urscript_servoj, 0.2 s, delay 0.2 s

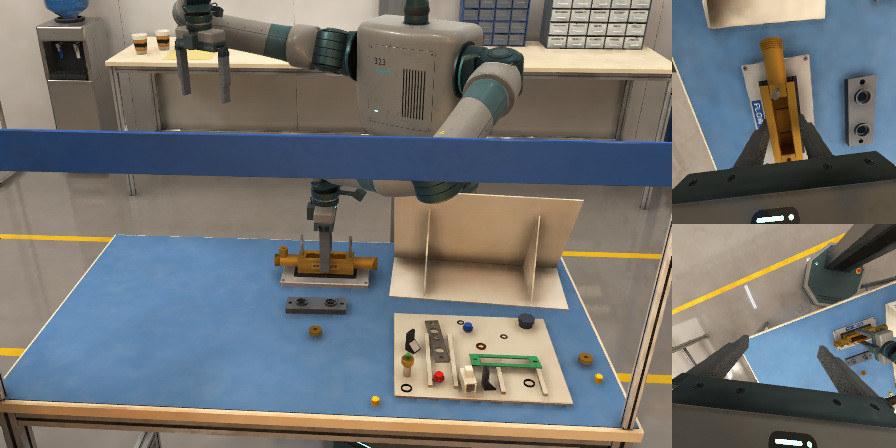R joints 112 80 -80 127 -67 112 -128, 385 -436 406, 0 0 -100, 0 100 0, 128. L joints 78 9 -108 115 -110 77 -131, 410 -44 41, 0 -1 -100, 87 49 0, 50. Torso joints 818. Base. Camera 1619 788 889, -74 -49 -45, -55 83 0
servoj([1.9492, 1.3969, -1.3917, 2.2159, -1.1675, 1.9610, -2.2365]) # right
rq_move(0) # right
servoj([1.3601, 0.1612, -1.8823, 2.0051, -1.9197, 1.3492, -2.2821]) # left
rq_move(156) # left
set_torso([0.818])
set_base([0.000, 0.000, 0.0000])

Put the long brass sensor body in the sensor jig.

servoj([1.9484, 1.3971, -1.3923, 2.2162, -1.1684, 1.9601, -2.2367]) # right
servoj([1.3575, 0.1592, -1.8847, 2.0001, -1.9194, 1.3506, -2.2835]) # left
rq_move(128) # left
set_base([0.000, 0.000, -0.0005])
